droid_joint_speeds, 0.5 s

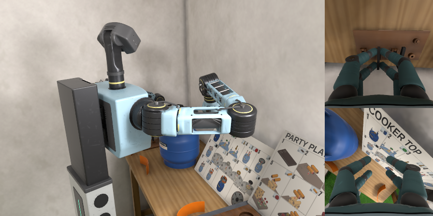R joints 86 46 -76 117 -99 90 -45, 461 -117 992, 25 11 -96, 42 -91 0, 32, tips 19 -24 131, 19 24 131, -19 24 131, -19 -24 131. L joints 79 60 -103 76 90 -67 5, 508 404 774, 0 0 -100, -98 21 0, 2, tips 19 9 131, 19 -9 131, -19 -10 131, -19 8 131. Torso joints 660. Base. Camera -391 -957 1466, 53 79 -31, 82 -57 -5

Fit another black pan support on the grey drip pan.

[0.00, 0.00, 0.00, 0.00, 0.00, 0.00, 0.00, 0.72, 0.000, 0.000, 0.000, 0.000, 0.000, 0.000, 0.000, 0.000, 0.000, 0.000, 0.000, 0.000, 0.06, 0.05, 0.03, 0.07, 0.00, -0.08, 0.02, 1.00, 0.000, -0.015, -0.009, 0.000, 0.020, -0.013, 0.000, 0.023, -0.014, 0.000, -0.022, -0.015, 0.000, 0.000, 0.000, 0.000]
